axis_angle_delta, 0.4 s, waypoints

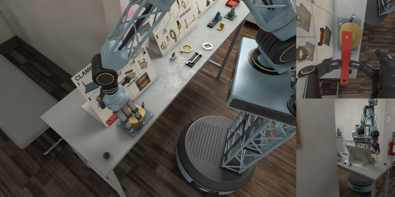R 582 373 148, -6 -2 -100, -95 29 5, 17, tips 0 -22 156, 30 95 177, 0 19 159, -30 95 176. Base. Camera 303 749 924, 20 -53 -83, -93 -36 0

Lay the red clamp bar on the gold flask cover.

position: -3.8 -5.4 -2.1; rotation: -0.62 0.78 0.03 0.6; gripper: 0.3; thumb: 0.0 1.3 -0.7; index: 0.0 0.1 -0.1; middle: 0.0 -2.3 -1.4; ring: 0.0 0.0 0.0
base: 0.0 0.0 0.0
